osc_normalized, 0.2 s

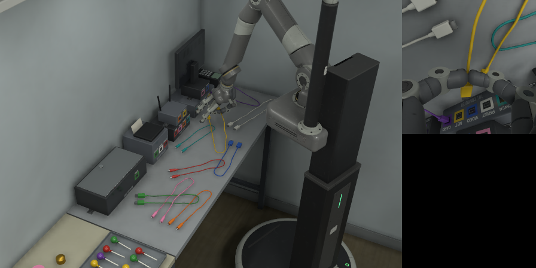R 564 12 62, 23 -3 -97, 33 94 5, 0, tips 0 -13 158, 30 106 170, 0 8 161, -30 106 170. Base. Camera -971 1521 1523, 60 -54 -60, -66 -75 1

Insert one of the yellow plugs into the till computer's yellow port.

[-0.061, 0.037, 0.201, -0.067, -0.102, -0.007, 1.00, 0.000, 0.000, 0.000, 0.000, -0.007, 0.004, 0.000, 0.000, 0.000, 0.000, -0.006, 0.003, 0.000, 0.000, 0.000]
